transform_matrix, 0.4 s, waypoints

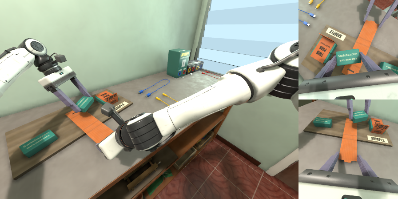R 420 149 29, 44 56 -70, 78 -62 0, 75. L 585 310 81, -2 -40 -91, -100 6 0, 92. Base. Camera 158 -2 389, 83 -2 -56, -2 -100 0
right matrix: 0.433 0.785 0.443 0.420 0.551 -0.620 0.559 0.149 0.714 0.002 -0.701 0.029; gripper: 0.075
left matrix: -0.060 -0.998 -0.023 0.585 -0.913 0.064 -0.404 0.310 0.404 -0.003 -0.915 0.081; gripper: 0.092
base: 0.000 0.000 0.000

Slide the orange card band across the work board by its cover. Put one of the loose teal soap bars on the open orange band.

right matrix: 0.434 0.786 0.440 0.417 0.553 -0.618 0.559 0.136 0.711 0.001 -0.703 0.026; gripper: 0.094
left matrix: -0.448 -0.858 -0.252 0.534 -0.757 0.514 -0.403 0.277 0.475 0.010 -0.880 0.074; gripper: 0.090
